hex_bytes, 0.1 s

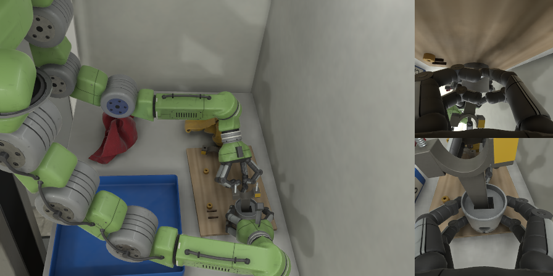R 207 958 665, -7 52 85, 100 0 8, 60, tips 19 -38 146, 18 39 146, -18 35 145, -18 -35 145. L 201 965 750, 25 67 -70, 94 0 34, 0, tips 1 1 147, 18 -11 108, -18 -11 108, -18 11 109. Base. Camera 1011, 7 71 70, 99 -10 0

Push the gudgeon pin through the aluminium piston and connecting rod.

800800800800800800A3D8008008008008008008008008008008008007DF7EF825800800800FFF800800800800800800800800800800800800800800800
